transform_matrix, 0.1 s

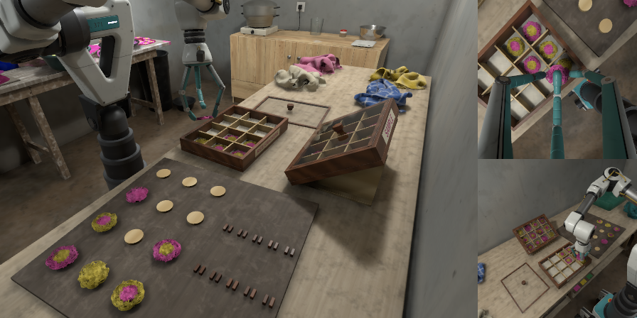R 329 116 100, 17 -15 -98, -93 -36 -10, 55, tips 0 -34 200, 32 17 200, 27 -15 166. Base. Camera 879 -474 472, -48 68 -56, 82 57 -1
matrix: 0.334 -0.928 0.165 0.329 -0.922 -0.358 -0.147 0.116 0.196 -0.103 -0.975 0.100; gripper: 0.055; thumb: 0.000 -0.034 0.200; index: 0.032 0.017 0.200; middle: 0.027 -0.015 0.166
base: 0.000 0.000 0.000

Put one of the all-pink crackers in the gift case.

matrix: 0.318 -0.916 0.243 0.323 -0.908 -0.368 -0.199 0.157 0.272 -0.157 -0.949 0.093; gripper: 0.039; thumb: 0.000 -0.029 0.199; index: 0.026 0.010 0.199; middle: 0.027 -0.016 0.166
